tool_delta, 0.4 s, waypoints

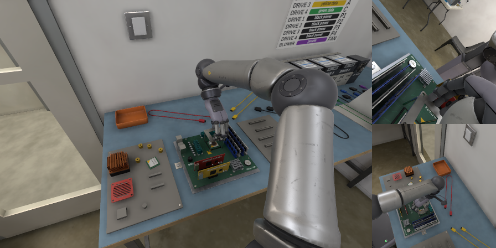R 108 398 405, 0 100 0, 32 0 -95, 45, tips 12 11 104, 18 67 105, 3 70 105, -11 63 102. Base. Head -30 42. Camera 476, 0 67 74, 100 0 0

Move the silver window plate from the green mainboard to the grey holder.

R487504479500500500485t501515498i500491499m500496499r500500500 B500500500 E499500
